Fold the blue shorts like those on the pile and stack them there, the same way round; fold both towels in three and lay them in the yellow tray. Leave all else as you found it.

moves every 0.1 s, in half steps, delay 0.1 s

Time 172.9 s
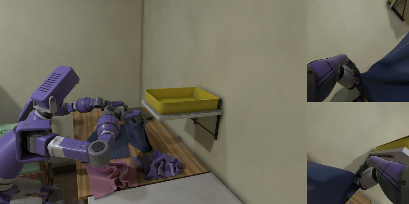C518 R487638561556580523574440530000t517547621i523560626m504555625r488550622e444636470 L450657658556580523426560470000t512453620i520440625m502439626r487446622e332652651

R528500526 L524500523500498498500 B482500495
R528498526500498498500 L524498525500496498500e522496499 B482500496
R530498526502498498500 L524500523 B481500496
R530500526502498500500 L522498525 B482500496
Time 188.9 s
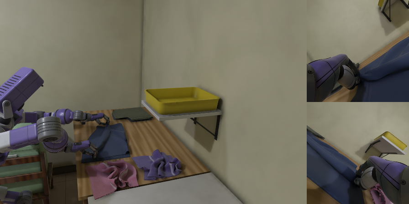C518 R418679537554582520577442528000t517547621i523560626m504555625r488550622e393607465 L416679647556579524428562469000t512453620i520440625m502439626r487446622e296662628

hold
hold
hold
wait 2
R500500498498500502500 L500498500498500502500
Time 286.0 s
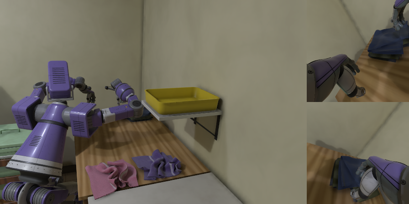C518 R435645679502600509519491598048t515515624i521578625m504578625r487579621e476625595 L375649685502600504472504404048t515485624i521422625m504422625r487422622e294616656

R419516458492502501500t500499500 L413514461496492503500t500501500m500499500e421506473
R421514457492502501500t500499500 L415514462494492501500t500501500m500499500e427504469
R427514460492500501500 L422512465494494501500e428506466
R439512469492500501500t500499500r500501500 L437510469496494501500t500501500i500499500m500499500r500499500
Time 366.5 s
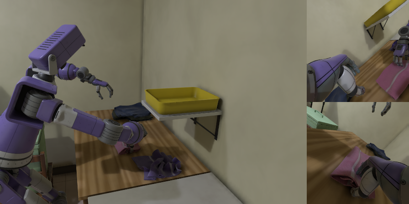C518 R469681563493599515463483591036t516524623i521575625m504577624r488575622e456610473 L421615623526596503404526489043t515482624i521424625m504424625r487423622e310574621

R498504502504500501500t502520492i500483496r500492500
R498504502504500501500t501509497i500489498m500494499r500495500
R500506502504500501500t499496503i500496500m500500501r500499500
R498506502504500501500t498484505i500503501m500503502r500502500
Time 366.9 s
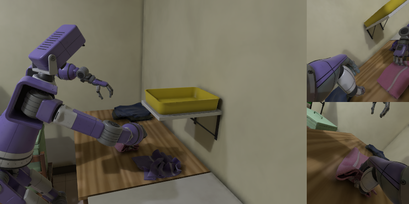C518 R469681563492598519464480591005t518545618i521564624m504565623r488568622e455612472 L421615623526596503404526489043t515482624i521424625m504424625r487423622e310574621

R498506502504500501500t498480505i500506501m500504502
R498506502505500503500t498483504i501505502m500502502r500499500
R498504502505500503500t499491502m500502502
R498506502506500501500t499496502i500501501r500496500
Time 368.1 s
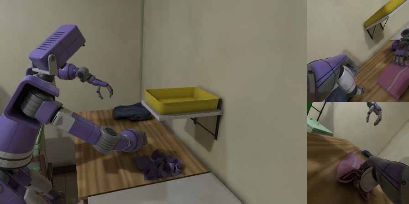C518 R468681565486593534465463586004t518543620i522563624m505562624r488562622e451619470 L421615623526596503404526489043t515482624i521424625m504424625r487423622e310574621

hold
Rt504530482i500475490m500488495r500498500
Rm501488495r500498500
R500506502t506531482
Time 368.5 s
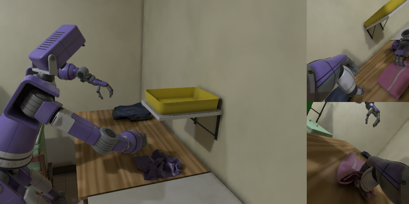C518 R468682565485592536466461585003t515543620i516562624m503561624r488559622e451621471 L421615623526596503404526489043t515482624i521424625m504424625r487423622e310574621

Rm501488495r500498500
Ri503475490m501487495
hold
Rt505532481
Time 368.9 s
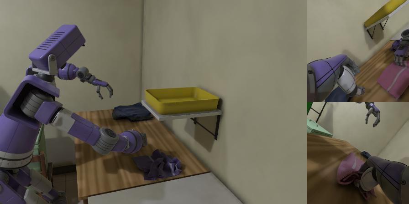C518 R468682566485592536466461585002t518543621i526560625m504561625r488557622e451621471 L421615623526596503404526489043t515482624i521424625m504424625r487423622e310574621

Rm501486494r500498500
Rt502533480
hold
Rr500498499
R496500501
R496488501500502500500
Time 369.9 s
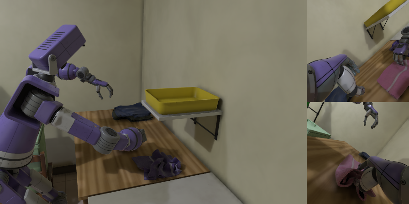C518 R467675567487592536468461586001t518544621i527560625m505560625r488555621e452618468 L421615623526596503404526489043t515482624i521424625m504424625r487423622e310574621

R481440521498506500500i494475488m500486493e521458491
R477440524500508500500e524452496
R477442522500510500500
R477442520498512500500i498473488m502486494
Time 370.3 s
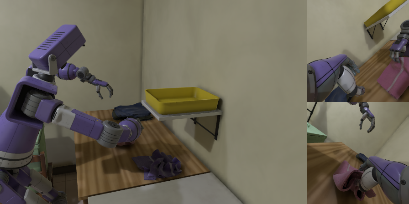C518 R463662571489593536472462588000t515544621i521561625m503559625r488554621e457610466 L421615623526596503404526489043t515482624i521424625m504424625r487423622e310574621

R478438517498518500500m502486494
R480438515498522500500
R480440515498524500500t506534479r500499500e521372519
R478444515498520500500m501485493e510332551
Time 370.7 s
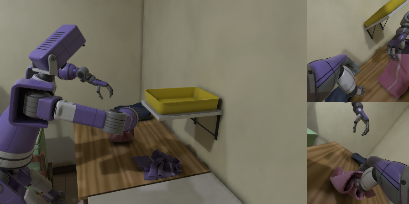C518 R458649575495593536486464592001t515544621i522560626m503559625r488554621e463587467 L421615623526596503404526489043t515482624i521424625m504424625r487423622e310574621

R477450511498518502500e484306579
R483446509498522502500t506535478e455306594 Le502502500
R487438506498524500500i498473487r500499500e439342580
R493444505498524498500e443390551
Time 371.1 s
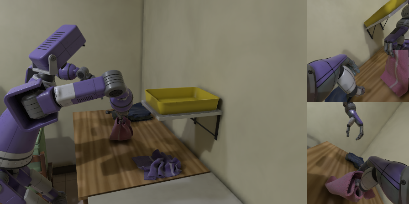C518 R454639577498593536498464593000t515544622i522560626m502559625r488553621e459558480 L421615623526596503404526489043t515482624i521424625m504424625r487423622e310574621

R490452503498520498500i498473487e450420534
R492464503498516500500e463446522
R492472503498512500500e470460517
R496486503
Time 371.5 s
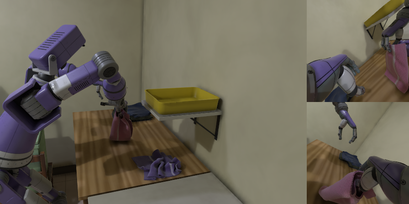C518 R453630578503594534511466593000t514544622i522560626m502559626r488552621e449540488 L421615623526596503404526489043t515482624i521424625m504424625r487423622e310574621

hold
hold
hold
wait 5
R496494501494500501500
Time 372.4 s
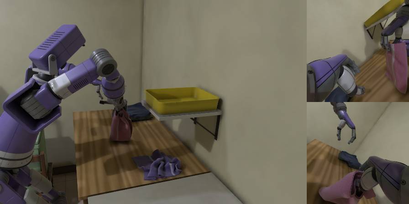C518 R453628578504594534512466593000t514544622i522560626m502559626r488552621e447538489 L421615623526596503404526489043t515482624i521424625m504424625r487423622e310574621

R494488501488500500500
R492480501482500501500
R492474501476500504500
R497462505472500504500
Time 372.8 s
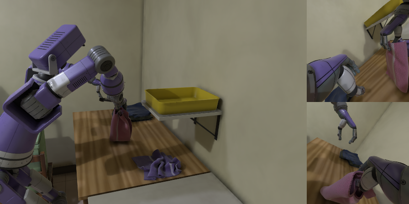C518 R451626578503597525512475596001t514544622i522560626m502559625r488552621e442532491 L421615623526596503404526489043t515482624i521424625m504424625r487423622e310574621

R499452504472502504500
R504438501478508503500e471466494
R510426497482514503500e475466484
R515422494484516502500e485474478
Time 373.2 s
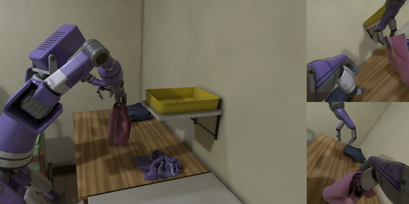C518 R451617578501600509514491599000t514544622i522559626m502559625r488552621e437527491 L421615623526596503404526489043t515482624i521424625m504424625r487423622e310574621

R519420493488516502500m502485493e490480475
R517424493494520501500e488480474
R517426491502524498500e482474472
R515430490507524495500e483474470
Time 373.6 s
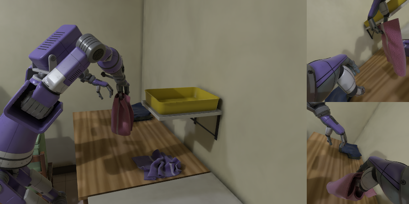C518 R455599576500600501529499596000t514544622i522559625m502559625r488552621e433521485 L421615623526596503404526489043t515482624i521424625m504424625r487423622e310574621

R515432490509526495500e495482464
R515434492509526495500e505494463
R519434491511528494500e508498462
R517434489511528494500e507500467
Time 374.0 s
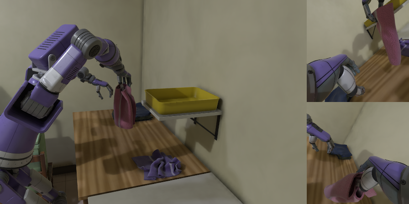C518 R458586574504600506543493590000t514544622i522559625m502559626r488552621e433518479 L421615623526596503404526489043t515482624i521424625m504424625r487423622e310574621

R514432488511528494500e506498471
R514432488511526494500t508536478e506500473
R514430486513524492500m503484493e504498475
R512430484513522490500e502500475
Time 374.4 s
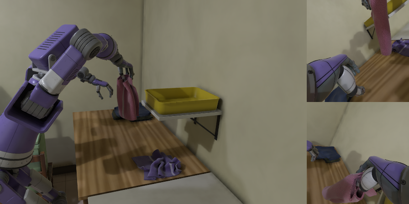C518 R461572572511599513560484579000t513544622i522559625m502559626r488552621e434518472 L421615623526596503404526489043t515482624i521424625m504424625r487423622e310574621

R509422482512520488500i498473487e501500478
R508424483510518486500t508536477r500499500e501500482
R509422482512518486500m502483492e502498484
R509424480512518486500e500498486
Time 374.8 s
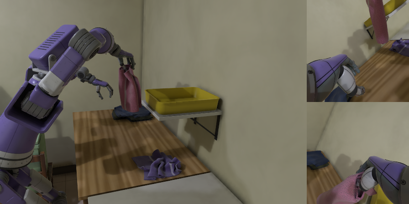C518 R464556569521596519568472567000t513544622i521559625m503560626r488552622e435518467 L421615623526596503404526489043t515482624i521424625m504424625r487423622e310574621

R511428478510518486500e498500488
R511426476512518486500e498500488
R512430474512518486500e499500490
R516432471512518486500e500500488
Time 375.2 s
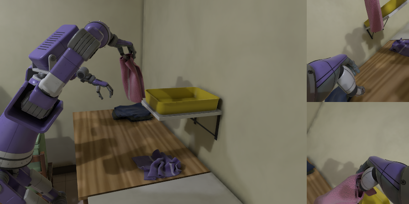C518 R467541565533591523573460555000t513544622i521559626m504560627r488552622e435518464 L421615623526596503404526489043t515482624i521424625m504424625r487423622e310574621

R521436466512518484500e504504487
R529442461510516484500e514512486
R534450456506514487500e524520484
R540452454506512489500e528524482
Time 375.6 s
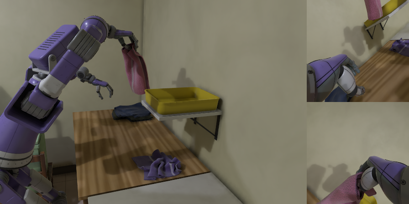C518 R472526557547585526574447541000t513544622i521559626m504560627r488552622e437520461 L421615623526596503404526489043t515482624i521424625m504424625r487423622e310574621

R543456451506510489500e528528482
R545464449504510489500e528532482
R547466450504510489500e530536483
R551468450504510489500e530536485
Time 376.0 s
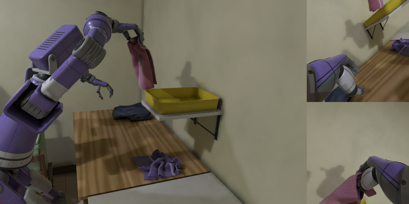C518 R480518548554580525573441534000t513544622i521559626m504560627r488552622e442525458 L421615623526596503404526489043t515482624i521424625m504424625r487423622e310574621

R557476451504510487500e530538485
R560484453504508489500e528538484
R564490456505506491500
R567494462503504491500
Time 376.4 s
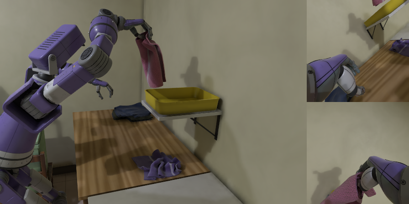C518 R492512537561575524570434528000t513544622i521559626m504561627r488552622e448533454 L421615623526596503404526489043t515482624i521424625m504424625r487423622e310574621

R572494465503502493500
R572494471503500493500
R576496478503500493500
R577498486
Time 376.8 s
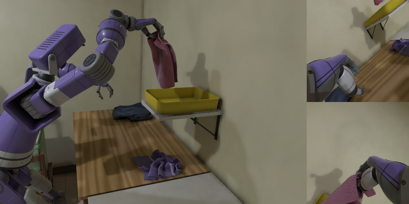C518 R507511530565572525567430525000t513545622i521559626m504561627r488552622e450538451 L421615623526596503404526489043t515482624i521424625m504424625r487423622e310574621

R578502496501500494500
R578504504503500493500e509510521
R576510509e506506525
R566510510503502495500
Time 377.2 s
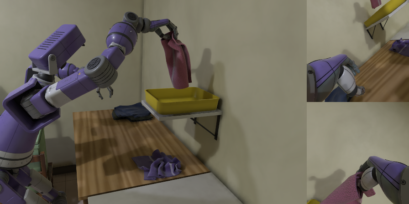C518 R523511528568569525565428525000t513545622i521559626m504561627r488552622e453541453 L421615623526596503404526489043t515482624i521424625m504424625r487423622e310574621

R555512514
R542510512501500496500
R530508510
hold
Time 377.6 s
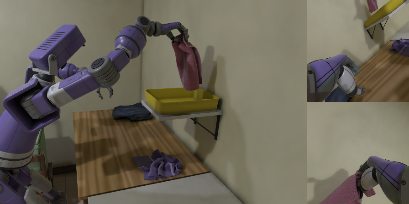C518 R535513531569568526563426524000t513545622i521559626m504561627r488552622e454542460 L421615623526596503404526489043t515482624i521424625m504424625r487423622e310574621

R504500501
hold
R500500500
hold
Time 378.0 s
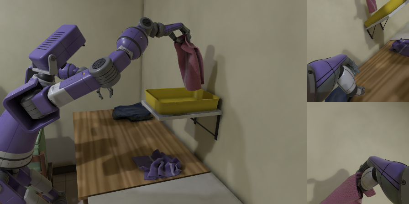C518 R537514531569567526563426524000t513545622i521559626m504561627r488552622e454543461 L421615623526596503404526489043t515482624i521424625m504424625r487423622e310574621

hold
hold
R500500502
hold
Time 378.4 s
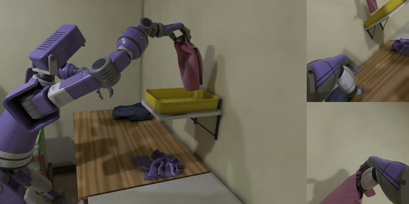C518 R537514531569567526563426524000t513545622i521559626m504561627r488552622e454543461 L421615623526596503404526489043t515482624i521424625m504424625r487423622e310574621

hold
hold
hold
hold
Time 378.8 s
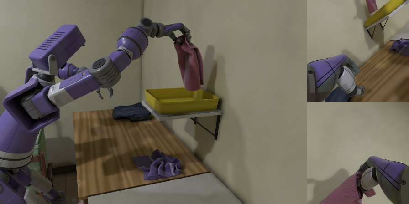C518 R537514531569567526563426524000t513545622i521559626m504561627r488552622e454543461 L421615623526596503404526489043t515482624i521424625m504424625r487423622e310574621

hold
hold
hold
hold
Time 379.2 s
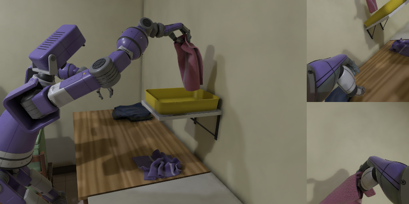C518 R537514531569567526563426524000t513545622i521559626m504561627r488552622e454543461 L421615623526596503404526489043t515482624i521424625m504424625r487423622e310574621

hold
hold
hold
hold
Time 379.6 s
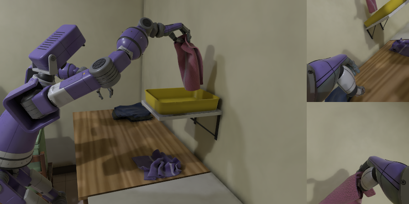C518 R537514531569567526563426524000t513545622i521559626m504561627r488552622e454543461 L421615623526596503404526489043t515482624i521424625m504424625r487423622e310574621

hold
hold
R500506500
R502516500
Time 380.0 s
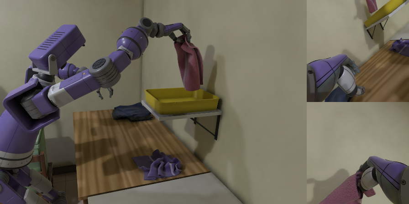C518 R537514531569567526563426524000t513545622i521559626m504561627r488552622e454543461 L421615623526596503404526489043t515482624i521424625m504424625r487423622e310574621

R506526501
R510530502
R513534506
R517536506500500498500
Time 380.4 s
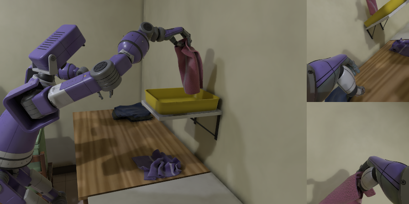C518 R539519532569567526563426524000t513545622i521559626m504561627r488552622e456545460 L421615623526596503404526489043t515482624i521424625m504424625r487423622e310574621

R520532509
R526528510502500498500
R530520512502500498500
R534518513501500496500
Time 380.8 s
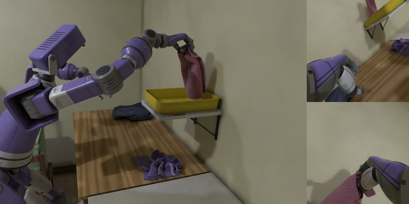C518 R544526534570566527562425523000t513545622i521559626m504561627r488552622e457549460 L421615623526596503404526489043t515482624i521424625m504424625r487423622e310574621

R534514513501500496500
R534514513501500496500
R535510515501500496500
R537510515501500496500
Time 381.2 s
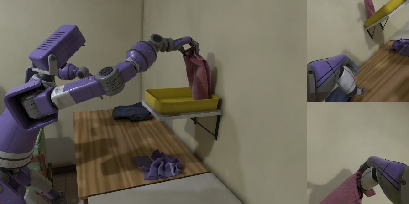C518 R551529536572564527560423523000t513545622i521559626m504561627r488552622e458552466 L421615623526596503404526489043t515482624i521424625m504424625r487423622e310574621

R534512513503500495500
R530518512501502496500
R517526506500502500500
R502532500497500507500e503504491
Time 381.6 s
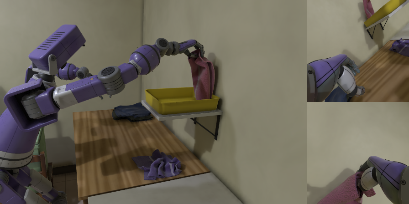C518 R558532539573562527558422522000t513545622i521559626m504561627r488552622e458553474 L421615623526596503404526489043t515482624i521424625m504424625r487423622e310574621

R489532494496500511500
R481530493496500513500
R476528491496500513500
R474526490494500513500
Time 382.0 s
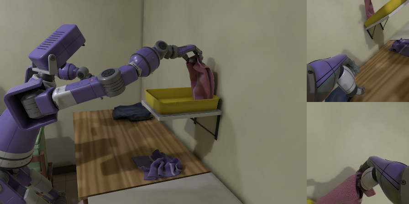C518 R555539538568568526564427524000t513545622i521559626m504561627r488552622e459554470 L421615623526596503404526489043t515482624i521424625m504424625r487423622e310574621

R474526490494500515500
R474528490494500515500
R474528492494500515500
R476528489494500517500
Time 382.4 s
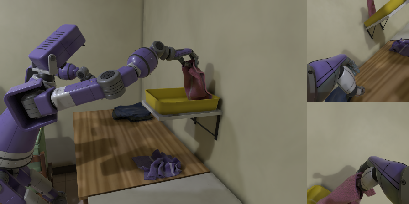C518 R549545536561576523571435527000t513545622i521559626m504561627r488552622e460555465 L421615623526596503404526489043t515482624i521424625m504424625r487423622e310574621

R476528491494500515500
R478528491494500515500
R481526493494500515500
R483520494496500513500
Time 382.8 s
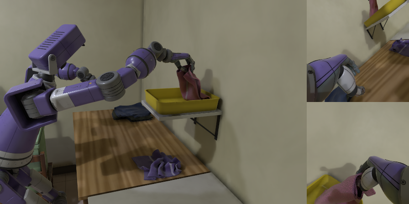C518 R544552534551584519578445530000t513544622i521559626m504561627r488552622e460556461 L421615623526596503404526489043t515482624i521424625m504424625r487423622e310574621

R487516496497500509500
R491512495497500507500
hold
hold
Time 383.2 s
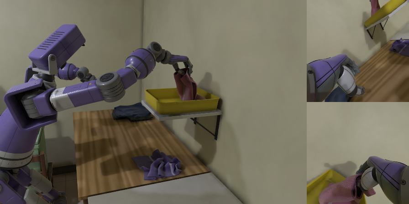C518 R542554533547586518581449531000t513544622i521559626m504560627r488552622e460557460 L421615623526596503404526489043t515482624i521424625m504424625r487423622e310574621

hold
hold
hold
hold
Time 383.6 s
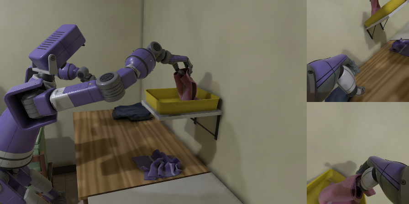C518 R542554533547586518581450531000t513544622i521559626m504560627r488552622e460556460 L421615623526596503404526489043t515482624i521424625m504424625r487423622e310574621

R496506501499500504500
R492512501497500509500
R490516500496500513500e496490503
R488520498494500517500
R485522496493500519500
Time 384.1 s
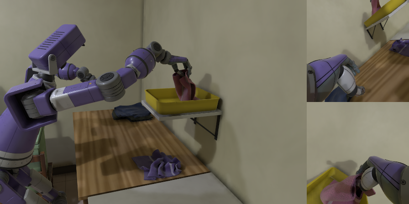C518 R540557533543589516583454532000t513544622i521559626m504560627r488552622e460556461 L421615623526596503404526489043t515482624i521424625m504424625r487423622e310574621

R482526499493500519500
R481528497493500519500
R481530497494500517500
R483528494494500515500
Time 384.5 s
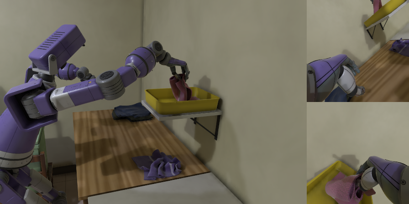C518 R536562532530595512588468534000t513544622i521559625m504560627r488552622e460555462 L421615623526596503404526489043t515482624i521424625m504424625r487423622e310574621

R483528494494500513500
R481530495494500513500
R481530495496502513500
R483526494496502513500
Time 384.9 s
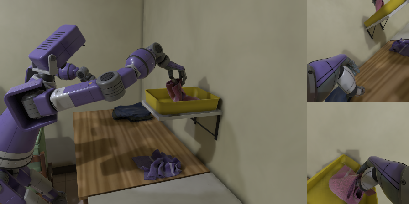C518 R532568531521597508591478535000t513544622i521558625m504560627r488552622e460556462 L421615623526596503404526489043t515482624i521424625m504424625r487423622e310574621

R485520496498500510500
R489516496497500507500
R493512497497500505500
hold
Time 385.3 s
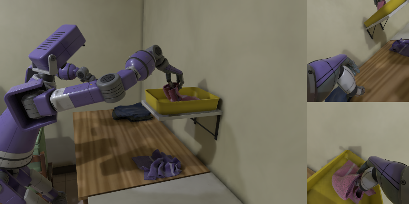C518 R528573530514599505593485535000t513544622i521558625m504560627r488552622e460558461 L421615623526596503404526489043t515482624i521424625m504424625r487423622e310574621

R500502500500500502500
Rt508537477
hold
hold
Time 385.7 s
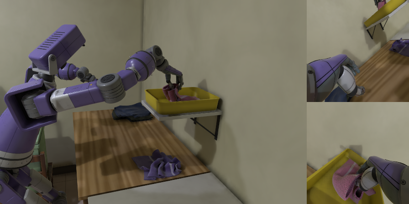C518 R528574530513599505593486535000t513544622i521558625m504560627r488552622e460558461 L421615623526596503404526489043t515482624i521424625m504424625r487423622e310574621

R498504498
R493510497498500502500
R491516497499500504500
R491518497499500504500
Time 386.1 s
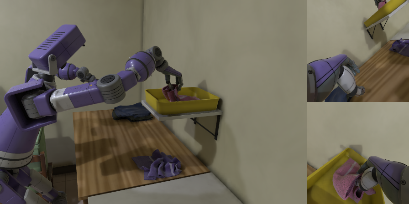C518 R527575529512599504593487535000t513544622i521558625m504560627r488552622e460558460 L421615623526596503404526489043t515482624i521424625m504424625r487423622e310574621

R489520496499500504500
R487520494497500505500
R487520494497500507500
R485522496
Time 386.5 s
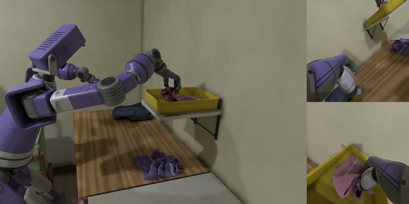C518 R525579528509600503593491535000t513544622i521558625m504560627r488552622e461560458 L421615623526596503404526489043t515482624i521424625m504424625r487423622e310574621

R485520496
R485520494e499504482
R485520492500500502500e499504480
R483520492e499506480
